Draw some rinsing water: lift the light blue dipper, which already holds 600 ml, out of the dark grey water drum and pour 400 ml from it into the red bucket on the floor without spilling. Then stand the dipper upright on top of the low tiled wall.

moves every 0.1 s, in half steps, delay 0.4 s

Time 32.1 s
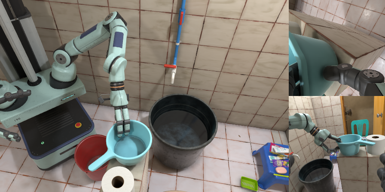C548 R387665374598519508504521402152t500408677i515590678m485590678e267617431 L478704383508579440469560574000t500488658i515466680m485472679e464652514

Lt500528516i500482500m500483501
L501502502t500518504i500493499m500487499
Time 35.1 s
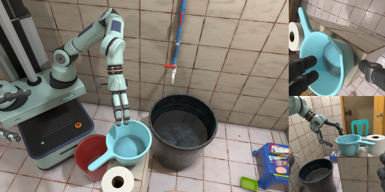C548 R387665374598519508504521402152t500408677i515590678m485590678e267617431 L477680384508579439470560574076t500552677i515454679m485454678e459647512

Le503502498
hold
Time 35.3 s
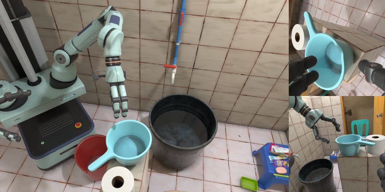C548 R387665374598519508504521402152t500408677i515590678m485590678e267617431 L475674389508579439470560574076t500552677i515454679m485454678e458644516

hold
hold
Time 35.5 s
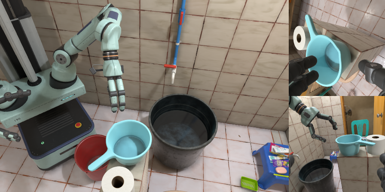C548 R387665374598519508504521402152t500408677i515590678m485590678e267617431 L473671392508579439470560574076t500552677i515454679m485454678e458644519

hold
hold
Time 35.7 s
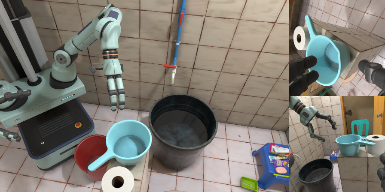C548 R387665374598519508504521402152t500408677i515590678m485590678e267617431 L473671393508579439470560574076t500552677i515454679m485454678e458644519

hold
hold
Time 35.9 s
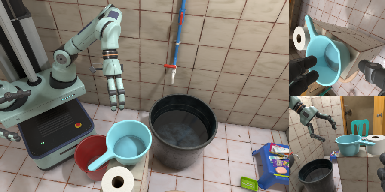C548 R387665374598519508504521402152t500408677i515590678m485590678e267617431 L473671393508579439470560574076t500552677i515454679m485454678e458644518

hold
hold
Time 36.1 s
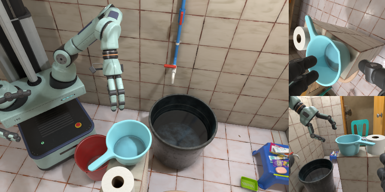C548 R387665374598519508504521402152t500408677i515590678m485590678e267617431 L473671393508579439470560574076t500552677i515454679m485454678e458644518

hold
hold
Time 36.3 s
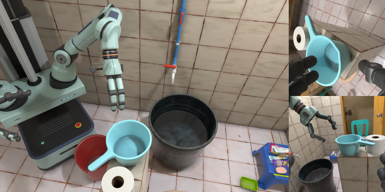C548 R387665374598519508504521402152t500408677i515590678m485590678e267617431 L473671393508579439470560574076t500552677i515454679m485454678e458644518

hold
hold
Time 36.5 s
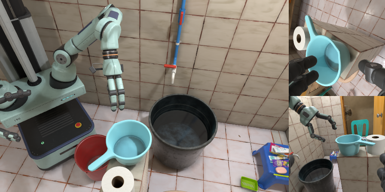C548 R387665374598519508504521402152t500408677i515590678m485590678e267617431 L473671393508579439470560574076t500552677i515454679m485454678e458644518

hold
hold
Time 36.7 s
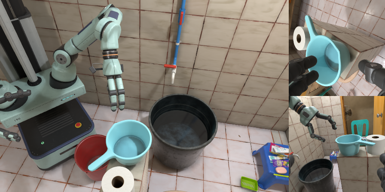C548 R387665374598519508504521402152t500408677i515590678m485590678e267617431 L473671393508579439470560574076t500552677i515454679m485454678e458644518

hold
hold
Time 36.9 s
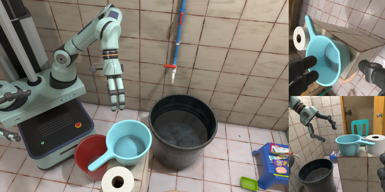C548 R387665374598519508504521402152t500408677i515590678m485590678e267617431 L473671393508579439470560574076t500552677i515454679m485454678e458644518

hold
hold
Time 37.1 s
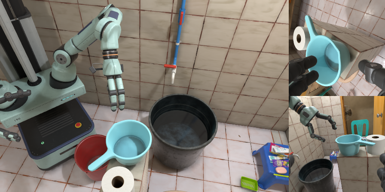C548 R387665374598519508504521402152t500408677i515590678m485590678e267617431 L473671393508579439470560574076t500552677i515454679m485454678e458644518

done
